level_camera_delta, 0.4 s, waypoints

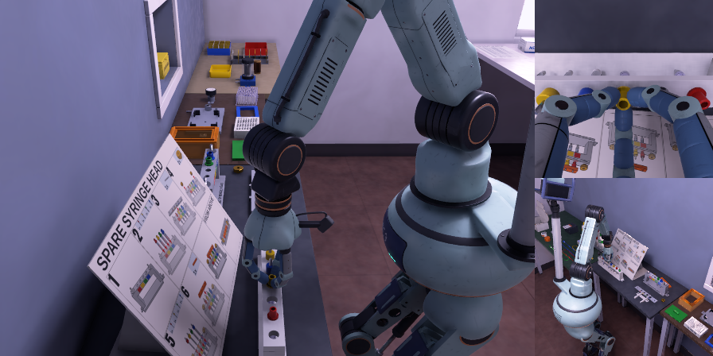R 14 554 615, 0 100 0, -48 0 -88, 8, tips 0 -13 146, 10 6 146, -11 6 146. Base. Camera 1452, 1 49 87, 100 -1 0

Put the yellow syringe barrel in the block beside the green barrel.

R503410510497501504492t500508496i490494494m510494494 B500500500
